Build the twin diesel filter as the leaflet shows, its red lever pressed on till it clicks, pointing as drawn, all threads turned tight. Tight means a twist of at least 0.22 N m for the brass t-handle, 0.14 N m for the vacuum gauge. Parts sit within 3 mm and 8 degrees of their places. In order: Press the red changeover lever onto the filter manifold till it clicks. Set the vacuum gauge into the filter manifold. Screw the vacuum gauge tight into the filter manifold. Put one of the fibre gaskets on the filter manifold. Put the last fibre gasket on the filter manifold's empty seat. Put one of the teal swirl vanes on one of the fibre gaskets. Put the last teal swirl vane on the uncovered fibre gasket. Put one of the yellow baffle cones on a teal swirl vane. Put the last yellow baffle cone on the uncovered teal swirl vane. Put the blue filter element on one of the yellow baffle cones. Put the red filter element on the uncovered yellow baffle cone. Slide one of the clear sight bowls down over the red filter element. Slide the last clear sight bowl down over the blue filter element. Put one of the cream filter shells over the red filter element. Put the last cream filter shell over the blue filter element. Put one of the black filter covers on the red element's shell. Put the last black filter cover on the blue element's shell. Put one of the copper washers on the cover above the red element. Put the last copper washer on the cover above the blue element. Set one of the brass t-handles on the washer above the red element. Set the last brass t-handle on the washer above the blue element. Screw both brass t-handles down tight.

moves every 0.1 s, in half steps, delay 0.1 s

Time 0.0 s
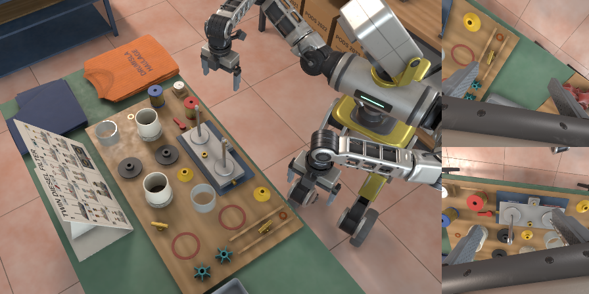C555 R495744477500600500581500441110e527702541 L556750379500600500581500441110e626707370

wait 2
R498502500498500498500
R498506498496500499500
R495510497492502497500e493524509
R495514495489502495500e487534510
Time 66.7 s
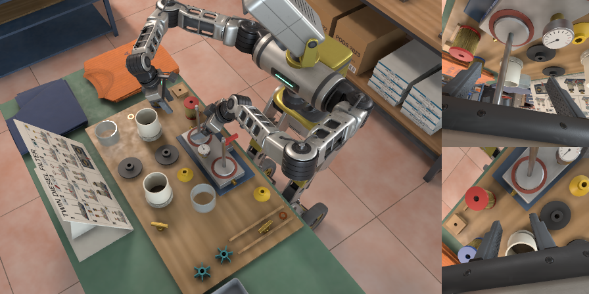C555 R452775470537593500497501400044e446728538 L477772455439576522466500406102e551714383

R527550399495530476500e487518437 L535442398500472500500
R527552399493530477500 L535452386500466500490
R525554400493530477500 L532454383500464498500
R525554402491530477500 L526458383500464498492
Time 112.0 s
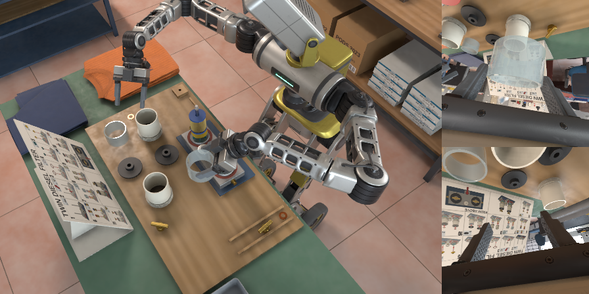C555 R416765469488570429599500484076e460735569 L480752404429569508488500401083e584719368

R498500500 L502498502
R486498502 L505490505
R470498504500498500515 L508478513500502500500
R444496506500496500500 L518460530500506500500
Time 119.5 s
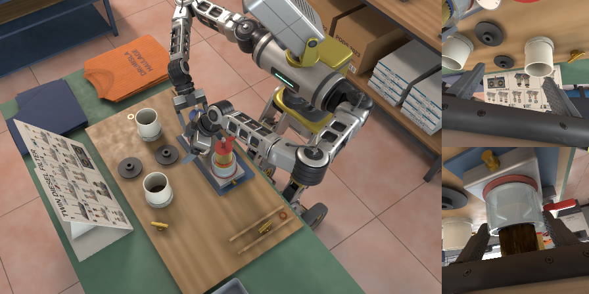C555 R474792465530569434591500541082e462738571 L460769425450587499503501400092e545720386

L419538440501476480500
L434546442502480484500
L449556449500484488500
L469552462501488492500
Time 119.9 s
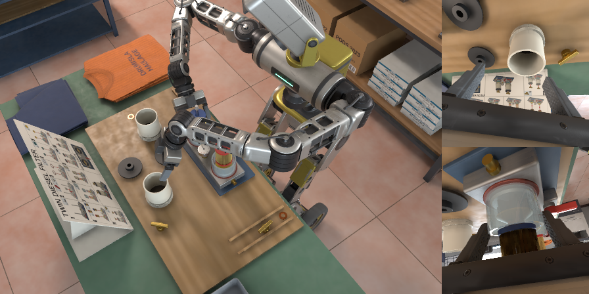C555 R474792465530569434591500541082e462738571 L444778413464593494519501402092e532727398

L483542478499492496500
L492526489
hold
hold
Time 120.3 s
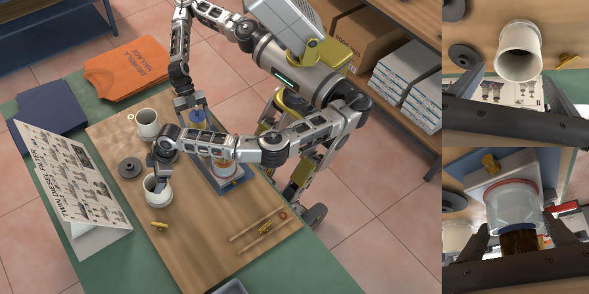C555 R474792465530569434591500541082e462738571 L441785409467594492524500403092e530730401

R500502500500500500513
hold
R500502500
hold
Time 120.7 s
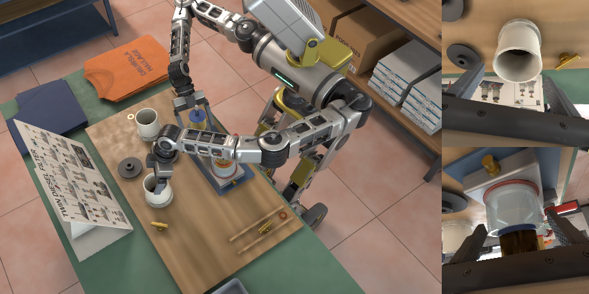C555 R474793465530569434591500541095e462738571 L441785409467594492524500403092e530730401

hold
R500488500 L500510498
R500472500 L499522496
R497450505502500502500 L501538496
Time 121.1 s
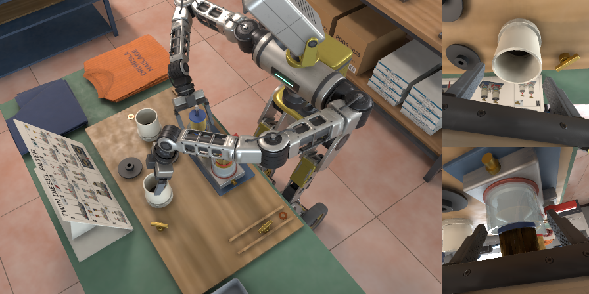C555 R474788465530569435591500541095e463738571 L441788409467594492524500403092e530731401

R492434513504502501500 L502546500
R478442531508504503500 L500540500
R461466554515506506500 L500526500500500500484
R441488571523510509500 L500512500
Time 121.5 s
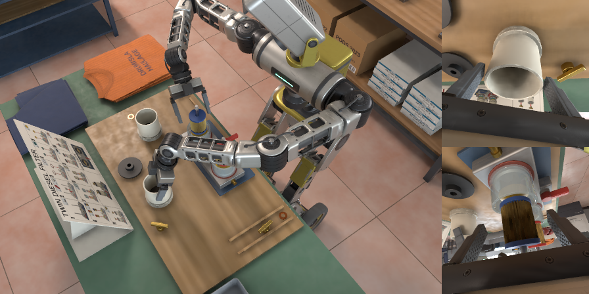C555 R469779471526574438592500538095e467735576 L441795408467594492524500403084e530736401

R424502579534516512500
R410508565542520512500
R399508540548522514500
R394504506552522513500 L500504500500498498493
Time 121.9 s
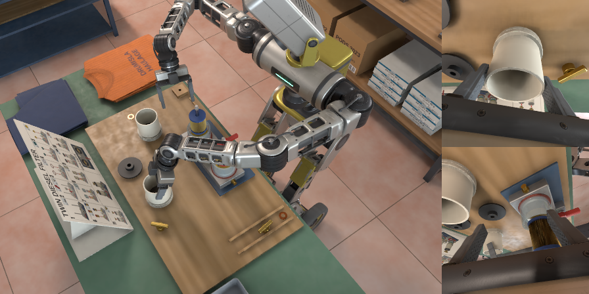C555 R450779485511591460597499526095e466735575 L441795409466594492524500403081e530736401

R392502478554524511500e405514384 L500504500500498498504e496502503
R402510465549522507500e417506380 L500494498e500494498
R419520469539516507500 L500480498e500486502
R445530479527510504500 L508450503500502500500
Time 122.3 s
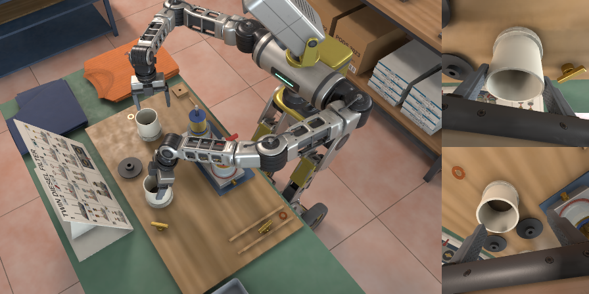C555 R430781479502600492599499510095e450737552 L441794408467594492525500403081e530735402

R466532488517506504500 L524422511
R485526494508504503500 L545402516500504500500
R495512497 L562394524500506500500
L571390529500506500500
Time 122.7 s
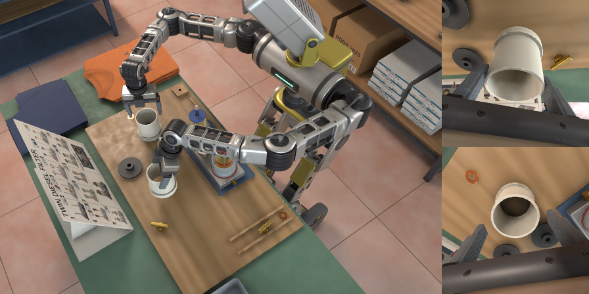C555 R425786478501600500600499507095e448738546 L451772413466594492521500402081e536723394

L573390528500506500500
L570390527500506500500
L570390527502506500500
L568392527502506500500
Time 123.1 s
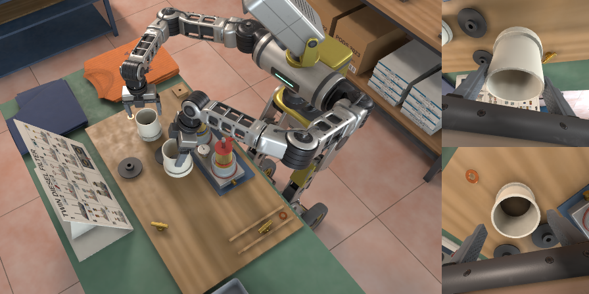C555 R425786478501600500600499507095e448738546 L464752418466594494517500401081e546710388

L564396526500506498500
L568420527500506498500
L575450530500508500500e544466486
L583490531500508500500e549482477
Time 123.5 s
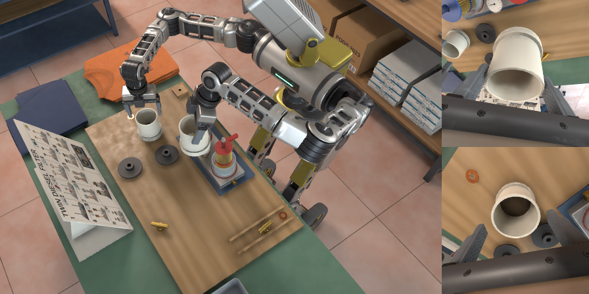C555 R425786478500600500600500507095e448738546 L481735425466594496511500401081e555700386

L587522534500508500500e547498471
L573550530500506500500
L554566523502504500500
L532566512
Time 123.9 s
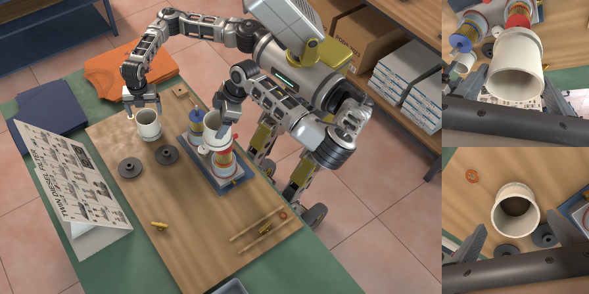C555 R425786478500600500600500507095e448738546 L495744431466594497508500400081e563702381

L513548504
L502526502500502500500
hold
hold
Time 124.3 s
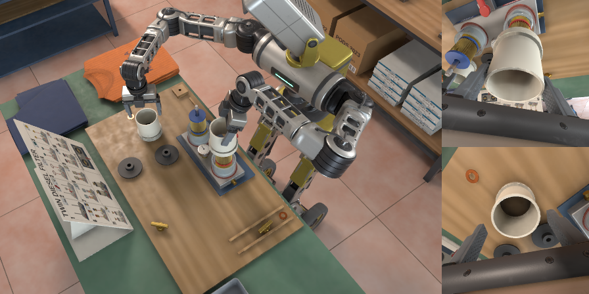C555 R425786478500600500600500507095e448738546 L496752431466594498507500400081e563706379

hold
hold
R500514500 L500502502
R502528500 L500508502
R502540500 L500518502
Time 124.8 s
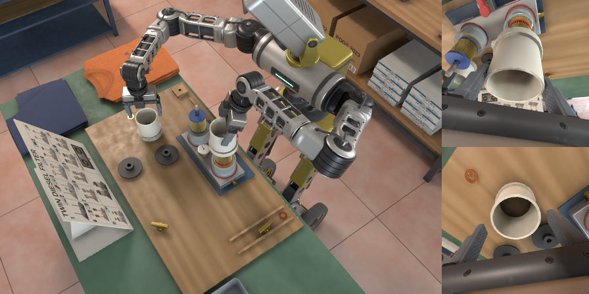C555 R425790478500600500600500507095e448739546 L496753431466594498507500400081e563706379

R500546500500500502500 L500528502
R498536500 L500552500
R500520500500500500481 L500572500e491526493
R500508500 L502568500
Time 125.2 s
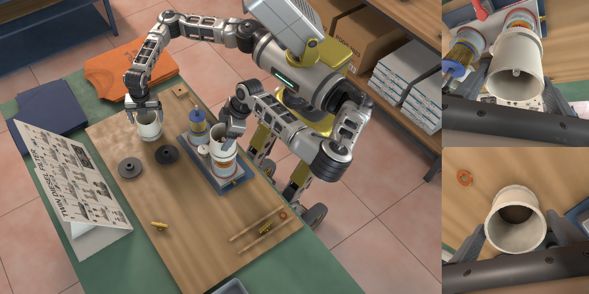C555 R425796478500600500600500507081e448741546 L496765431466594498507500400081e561710378

L502552500
L500532500
L500518500
R500502500500500500493 L500512502
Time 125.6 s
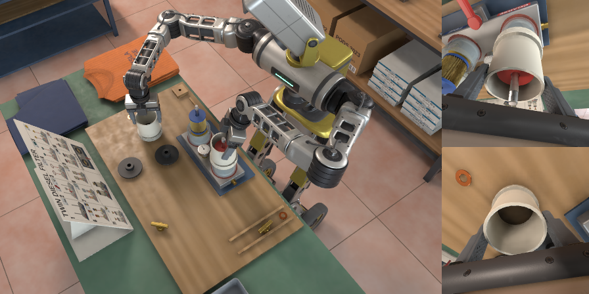C555 R425796478500600500600500507082e448741546 L496772431466594498507500400081e560714377

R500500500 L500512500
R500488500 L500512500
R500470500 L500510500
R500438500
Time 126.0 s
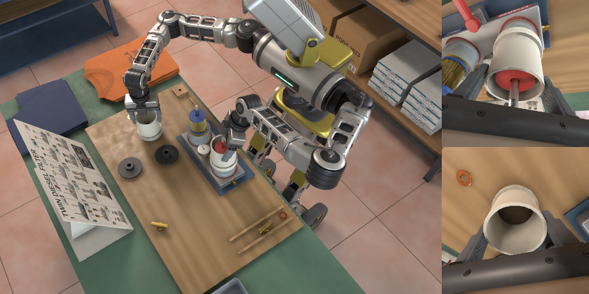C555 R425792478500600501600500507082e448740546 L496774431466594498507500400081e560716377

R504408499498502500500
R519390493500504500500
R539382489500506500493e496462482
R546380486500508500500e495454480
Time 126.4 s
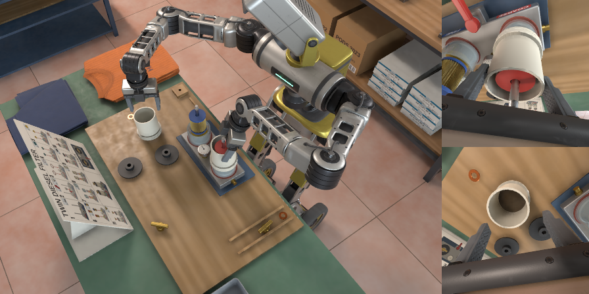C555 R430771477500600500600500504077e447734545 L496774431466594498507500400081e560716377

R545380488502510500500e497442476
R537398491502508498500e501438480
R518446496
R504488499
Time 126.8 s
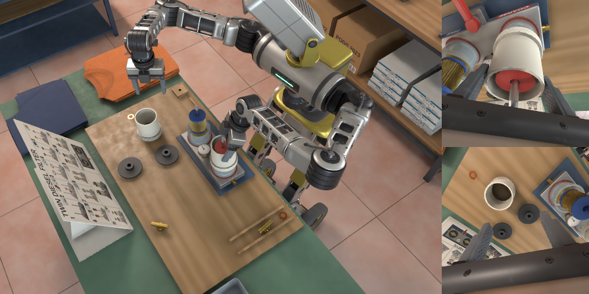C555 R437751475500600500600500499076e447723541 L496774431466594498507500400081e560716377

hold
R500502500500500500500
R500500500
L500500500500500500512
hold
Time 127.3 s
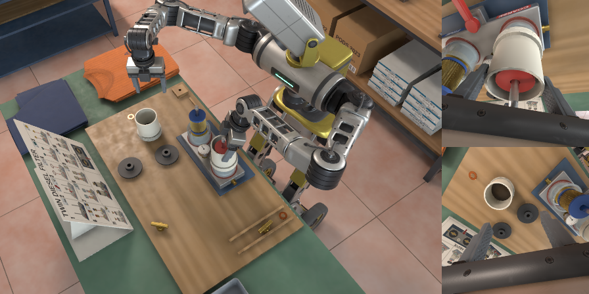C555 R437751475500600500600500499076e447724541 L496774432466594498507500400081e560716377

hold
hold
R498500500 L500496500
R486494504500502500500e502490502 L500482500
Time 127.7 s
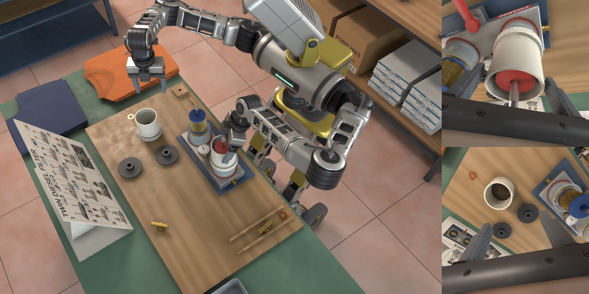C555 R437751475500600500600500499076e447724541 L496774432466594498507500400093e560716377

R471492508500506500517e505482503 L500466500500498500500
R456496514500510500500 L500444500500494498500
R446508516500512500500 L492432503501488494500
R455536512500510500500 L475440509502474488500
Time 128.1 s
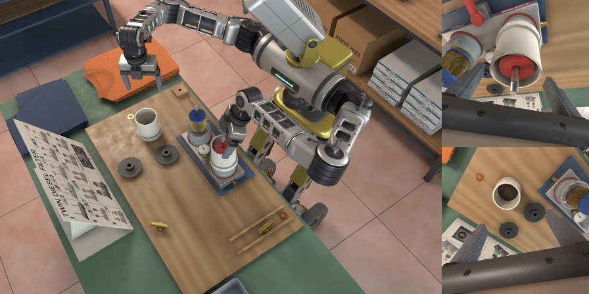C555 R428751477500600500600500492093e448722542 L496763432468595496512500401093e560710379

R473564508 L460456516503458479500
R488594504500502502500 L442468522508440473500
R500610500 L433482527514428470490
R502610500 L431510528518426471500
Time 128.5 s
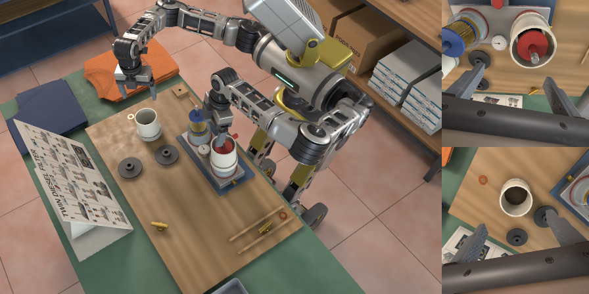C555 R425773478500600500599500490093e448729545 L482756437492600495557500418083e545705392

R502596500e501526510 L433534525521426475484
R502568500e501514504 L435550523525426478500
R502540500 L435558523528426482484
R500518500 L437564523530428486500
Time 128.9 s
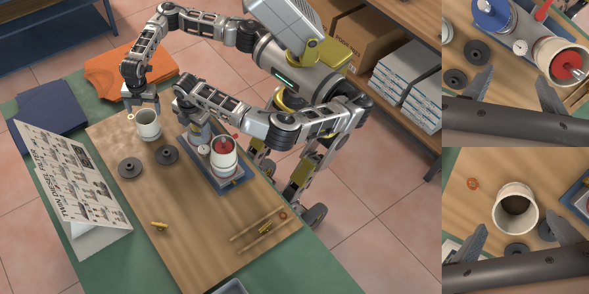C555 R425785478500600500599500490093e448733546 L470765442506599511589500454051e532714404

L437568523531428492492
L436570521532428496500
L436570521532430500500
L435570523531430504500
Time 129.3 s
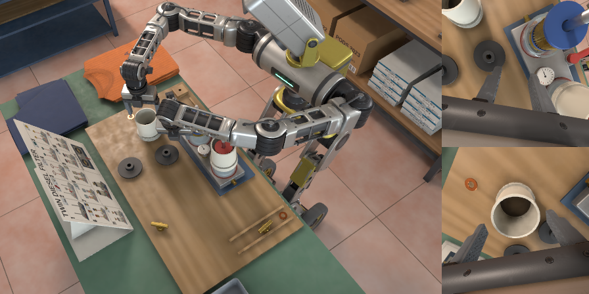C555 R425786478500600500599500490093e448733546 L457779447499593536600499505043e527728408

L437570523529432508500
L444570518526438511500e509546481
L455568512522448511500
L471554508514466510500
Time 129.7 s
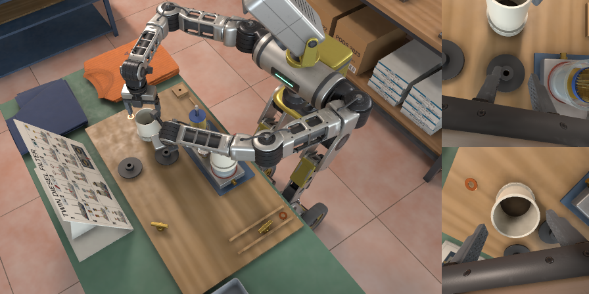C555 R425786478500600500599500490093e448733546 L445794451475584547587499548043e527739406

L484536504507480507500
L492518501
L498506498
L500500498500500502500
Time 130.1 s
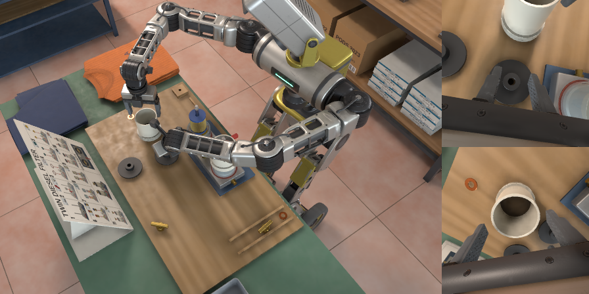C555 R425786478500600500599500490093e448733546 L443799452468582547583499556043e528742405

hold
hold
R500514500 L500508498500510500500
R500528500500502498500 L500516498500518500500
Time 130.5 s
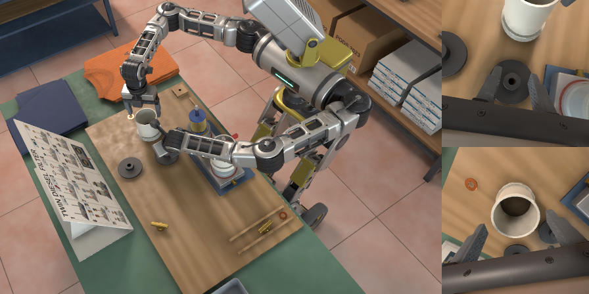C555 R425787478499600500599500490093e448733546 L443800451469582548584500554043e528743405

R500542500 L500528500500514500500
R500546500500500500500 L500536502500508500500
R500536500 L500532500
R500522500500500500481 L500520500500502500481
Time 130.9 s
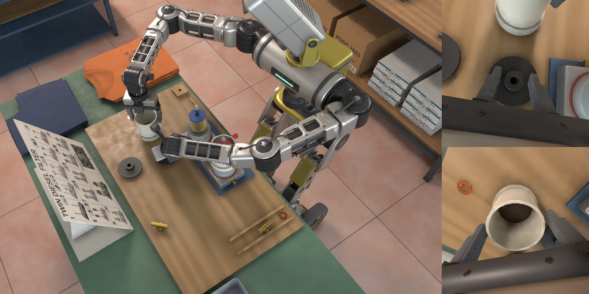C555 R425796478500600500599500489093e448736546 L443807451473582551588500547041e527748409

L500510500
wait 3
L500504498498500500490
R500500498500500500490
hold
R500498500 L500502498
R500488500 L500492498
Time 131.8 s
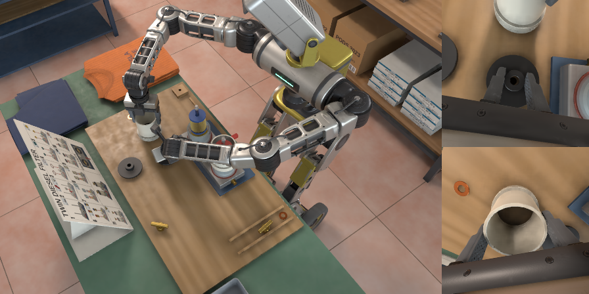C555 R425796478500600500599500489081e448736546 L443807451473582551588500547031e527748409

R500468500 L500474498
R500436498 L498442500500498500500
R504408497 L502422502502496500500
R517390494500502500500e502464498 L519418493500490500500
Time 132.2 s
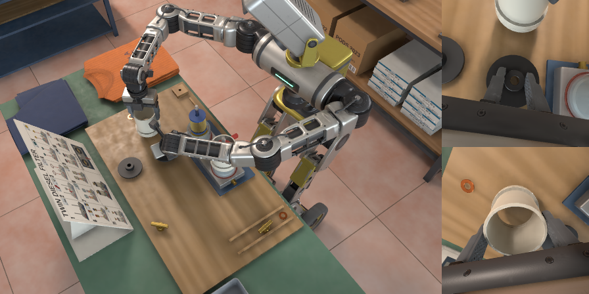C555 R425784478500600500599500489081e448733546 L443796451472582550588500548031e527742406

R535382489500504500500e501456494 L538424485500480500500
R545376488 L559422476500470500500
R545374488500504500500 L573418472500464500500
R541376488500504500500e500452474 L579416471502460500500e576396439
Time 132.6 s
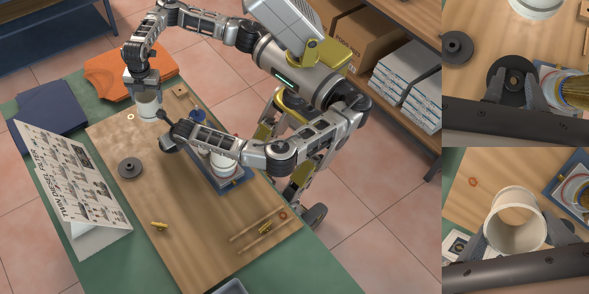C555 R435755475500600500599500486081e448724543 L456777446460582541573501568031e539725390

R541380486500504500500e509430477 L579416471502458500500
R552398485500506500500e516422482 L579416469500458498500
R568420481500508500500e522424487 L579414469500460498500
R582452477500508500500e522438487 L575414470500460498500
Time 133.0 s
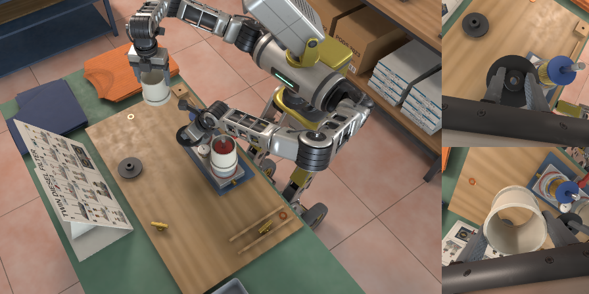C555 R445736472500600500598500482081e451709539 L471761440451582530552501585031e557703384

R593478473500508500500e514460484 L573416472500460500500
R597512471500510500500e505478481 L567430475500462500500
R593542471500510500500e499490480 L561452475500466498500
R578568477500508498500e496502482 L555488476500470498500
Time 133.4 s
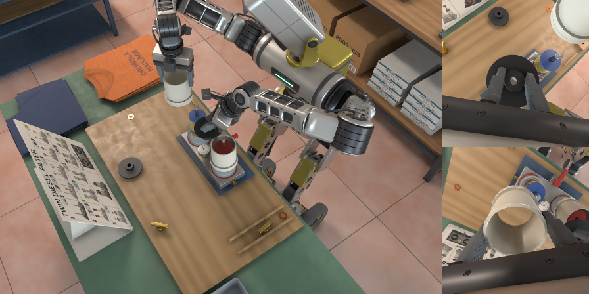C555 R467740466499600500597501474081e453703535 L488746434444582513524500597031e574689385

R558578482500506498500 L549518477500472500500
R535564489 L534532485500480500500
R516542496 L519528491500488498500
R504522499 L510516497500494498500
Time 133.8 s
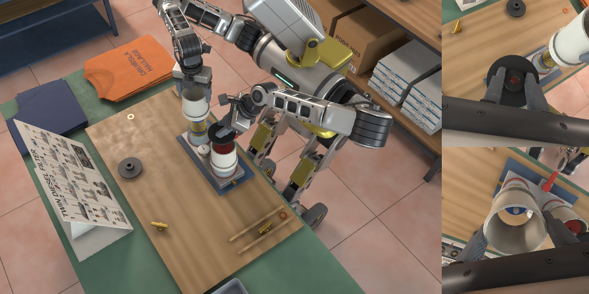C555 R474751464500600500596500472081e451705532 L494751432443582506511500599031e580686386

L504506499
hold
hold
R500504500
R500510502
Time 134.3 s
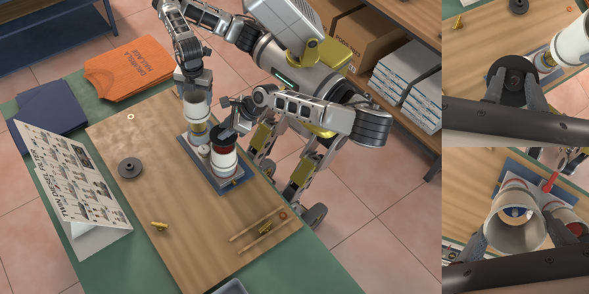C555 R474752464500600500596500473081e451705532 L494752431443582506510500599031e580686386

R500520502
R500530500
R500552500
R500570500e492522499
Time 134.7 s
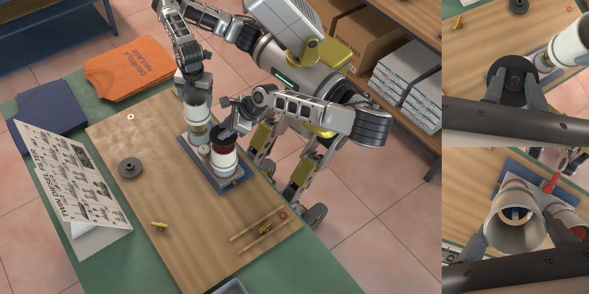C555 R474758464500600500596500473081e450709532 L494752431443582506510500599031e580686386

R500568500e492522497
R500552500e494518497
R500534500
R500518500
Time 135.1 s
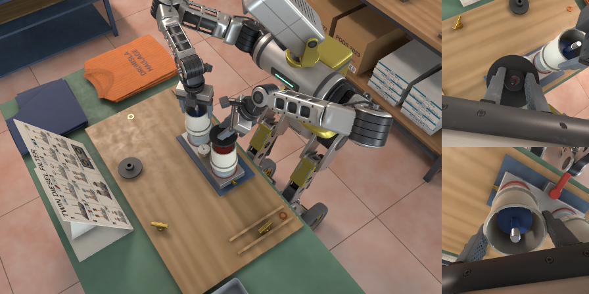C555 R474772464500600500596500473081e448713532 L494752431443582506510500599031e580686386

R500512500
R502512500
R500510500
R500508500
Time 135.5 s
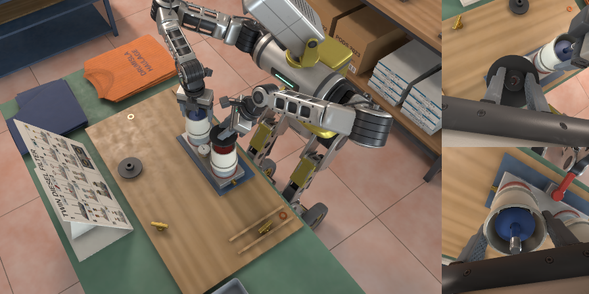C555 R474775464500600500596500473081e448714531 L494752431443582506510500599031e581686386

R500504502
hold
hold
R500504500500500500512
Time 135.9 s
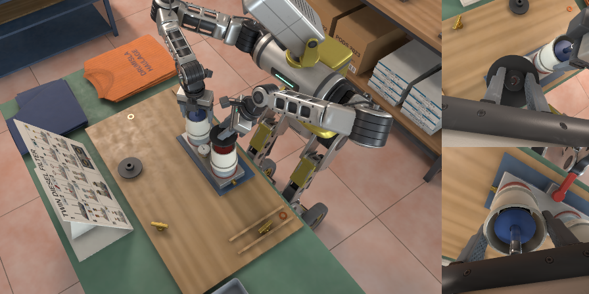C555 R474776464500600500596500473081e448714532 L494752431443582506510500599031e581686386

hold
R500498500
R502482500 L498502500
R500462500 L498508502
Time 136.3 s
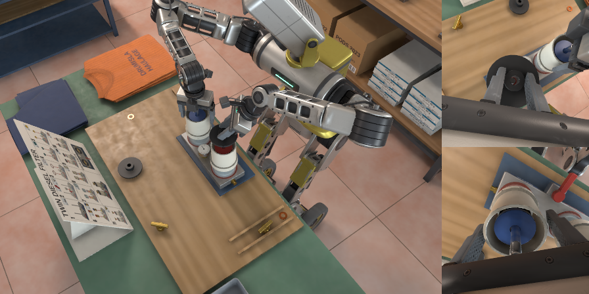C555 R474775464500600500596500473093e448714532 L494752431443582506510500599031e580686386

R498438498 L498512502502500502500
R490424489 L500516500
R474436471e507470481 L500520500
R453462454e504478467 L500528500
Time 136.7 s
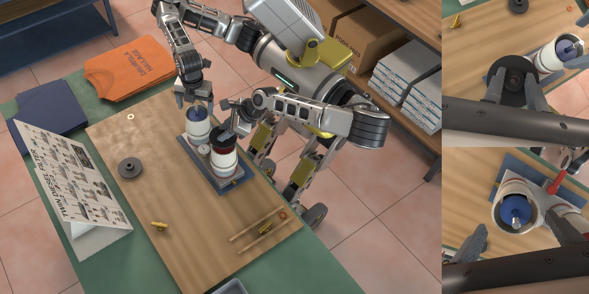C555 R470760460500600500596500473093e450709531 L494756432442582506510499599031e579687386

R438502444 L500538500
R429540441500500500480 L500542500
R415564441 L500534500
R403576441500500502462 L500522502
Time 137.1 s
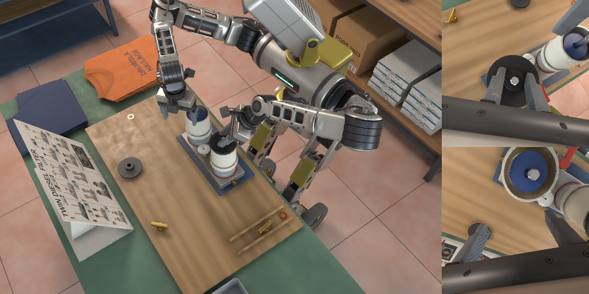C555 R454768447501600500596499473059e448712521 L494764432442582507510499599031e575689385

R396580446e491540449 L500510502
R391580454498500502492e495538448
R384578465e495546450 L500504500
R383578474e499548448
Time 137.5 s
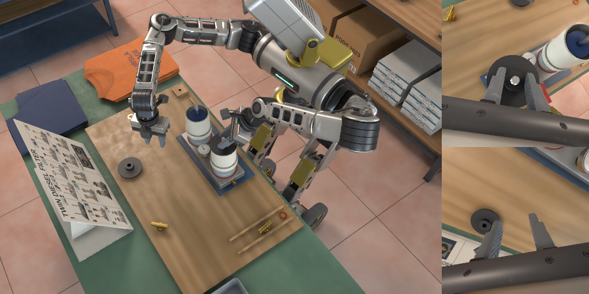C555 R430785438501600501596499472043e447721509 L494764432442581506510500599031e575689385

R389576483
R402570491
R435558497
R467544498
